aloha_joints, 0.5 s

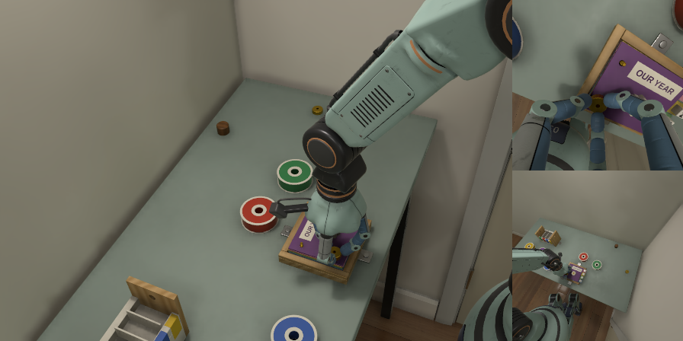R joints 30 1 138 10 32 75, 242 -149 50, 0 0 -100, -40 -92 0, 18, tips 0 -17 146, 16 8 145, -15 8 146. Torso joints 168. Base. Camera 283 425 816, 9 -71 -70, -100 -5 -8
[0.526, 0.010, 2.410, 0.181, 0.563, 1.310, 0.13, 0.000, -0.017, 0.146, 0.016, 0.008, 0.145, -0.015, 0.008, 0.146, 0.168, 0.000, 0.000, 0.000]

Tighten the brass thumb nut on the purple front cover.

[0.527, 0.011, 2.414, 0.187, 0.552, 2.391, 0.03, 0.000, -0.006, 0.141, 0.002, 0.002, 0.138, 0.000, 0.000, 0.138, 0.168, 0.000, 0.000, 0.000]
